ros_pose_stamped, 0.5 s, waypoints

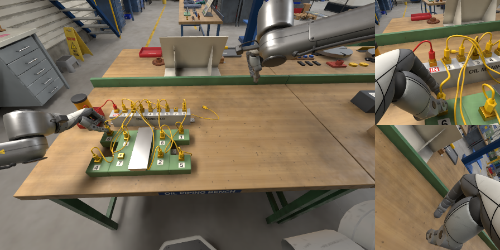R 626 -351 252, -5 -30 -95, 99 -17 0, 13, tips 15 30 134, 16 71 135, 7 47 80, -11 44 71. L 601 261 84, 5 -54 -84, -100 4 -9, 1, tips 16 -38 134, 18 -61 136, 7 -49 68, -11 -47 60. Base. Head -9 46. Camera 134 -12 535, 69 -11 -72, -15 -99 0
right_pose: {position: {x: 0.6257, y: -0.3508, z: 0.2520}, orientation: {x: 0.756, y: 0.636, z: -0.118, w: 0.099}}
right_gripper: {position: 0.0130}
right_thumb: {thumb_x: 0.0152, thumb_y: 0.0301, thumb_z: 0.1341}
right_index: {index_x: 0.0164, index_y: 0.0711, index_z: 0.1354}
right_middle: {middle_x: 0.0069, middle_y: 0.0474, middle_z: 0.0796}
right_ring: {ring_x: -0.0107, ring_y: 0.0437, ring_z: 0.0710}
left_pose: {position: {x: 0.6008, y: 0.2608, z: 0.0844}, orientation: {x: 0.656, y: -0.701, z: 0.222, w: 0.172}}
left_gripper: {position: 0.0010}
left_thumb: {thumb_x: 0.0165, thumb_y: -0.0380, thumb_z: 0.1344}
left_index: {index_x: 0.0176, index_y: -0.0611, index_z: 0.1360}
left_middle: {middle_x: 0.0075, middle_y: -0.0493, middle_z: 0.0678}
left_ring: {ring_x: -0.0110, ring_y: -0.0467, ring_z: 0.0604}
base: {forward: 0.0000, left: 0.0000, turn_left: 0.000}
head: {pan: -0.151, tilt: 0.801}

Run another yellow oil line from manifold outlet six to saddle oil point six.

right_pose: {position: {x: 0.6259, y: -0.3507, z: 0.2522}, orientation: {x: 0.756, y: 0.636, z: -0.118, w: 0.099}}
right_gripper: {position: 0.0129}
right_thumb: {thumb_x: 0.0152, thumb_y: 0.0295, thumb_z: 0.1344}
right_index: {index_x: 0.0163, index_y: 0.0706, index_z: 0.1353}
right_middle: {middle_x: 0.0069, middle_y: 0.0476, middle_z: 0.0798}
right_ring: {ring_x: -0.0107, ring_y: 0.0437, ring_z: 0.0711}
left_pose: {position: {x: 0.6010, y: 0.2612, z: 0.0693}, orientation: {x: 0.657, y: -0.700, z: 0.220, w: 0.172}}
left_gripper: {position: 0.0000}
left_thumb: {thumb_x: 0.0214, thumb_y: -0.0760, thumb_z: 0.1154}
left_index: {index_x: 0.0253, index_y: -0.0241, index_z: 0.1149}
left_middle: {middle_x: 0.0074, middle_y: -0.0492, middle_z: 0.0678}
left_ring: {ring_x: -0.0109, ring_y: -0.0459, ring_z: 0.0601}
base: {forward: -0.0001, left: -0.0001, turn_left: 0.000}
